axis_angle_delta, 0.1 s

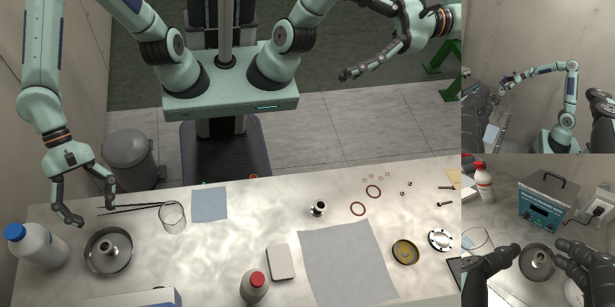R 614 -413 1098, 71 25 -66, 43 -89 13, 55, tips 0 -41 177, 15 37 178, -15 37 178. L 420 187 1413, -6 -100 -7, -91 2 42, 152, tips 0 92 177, 15 -91 178, -15 -91 178. Camera 955 -142 1876, -51 9 -86, 14 99 2

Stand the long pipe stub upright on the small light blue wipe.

right position: 0.3 0.1 -1.8; rotation: -0.36 0.45 -0.82 6.7; gripper: 4.6; thumb: 0.0 0.2 0.0; index: 0.0 -0.1 0.0; middle: 0.0 -0.1 0.0
left position: 0.0 0.0 0.0
